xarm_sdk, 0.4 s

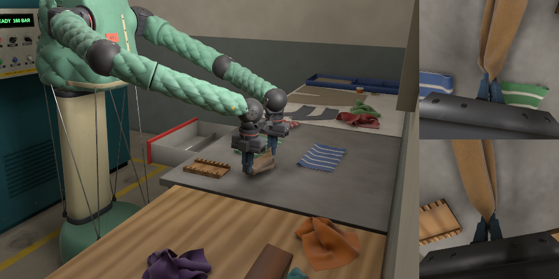R 972 -263 849, 0 0 -100, 100 -4 0, 7. L 980 -55 850, 0 0 -100, -100 5 0, 4. Base. Camera 1506 -1450 1393, -48 82 -32, 86 51 2
right.set_servo_cartesian([972.5, -263.2, 848.6, 179.8, 0.1, 87.6])
right.set_gripper_position(52)
left.set_servo_cartesian([979.7, -54.9, 849.9, 179.9, 0.1, -92.8])
left.set_gripper_position(32)
base.move(0.0, 0.0, 0.0)

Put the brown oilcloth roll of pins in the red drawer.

right.set_servo_cartesian([965.5, -257.6, 871.7, 179.8, 0.0, 87.6])
right.set_gripper_position(46)
left.set_servo_cartesian([972.4, -49.5, 874.0, 179.9, 0.0, -92.9])
left.set_gripper_position(15)
